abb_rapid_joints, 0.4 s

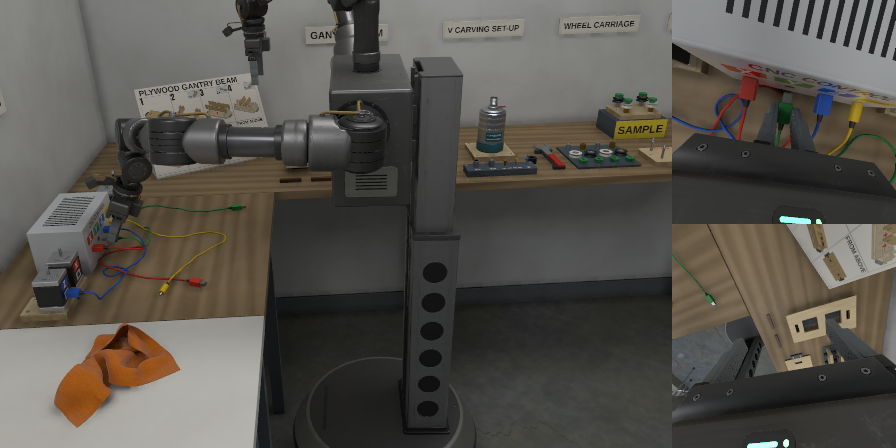R joints -6 134 15 117 -72 41 132, 373 -468 1164, 0 0 -100, 0 -100 0, 110. L joints 93 3 -105 64 -67 -13 155, 693 66 898, 41 3 -91, 7 -100 0, 18. Torso joints 714. Base. Camera 88 1452 1628, 3 -89 -45, -100 -2 -3
T_ROB_R: MoveAbsJ [-6.0,134.1,15.4,116.7,-72.1,41.2,132.2], vmax, fine, tool0;
T_ROB_R: g_MoveTo 110.0;
T_ROB_L: MoveAbsJ [92.7,2.6,-105.5,63.5,-67.4,-13.0,155.2], vmax, fine, tool0;
T_ROB_L: g_MoveTo 17.9;
Set_torso [714.0];
Set_base [0.0,0.0,0.0];

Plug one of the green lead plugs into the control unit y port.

T_ROB_L: MoveAbsJ [92.5,1.1,-105.8,58.9,-67.0,-11.1,152.8], vmax, fine, tool0;
T_ROB_L: g_MoveTo 0.0;
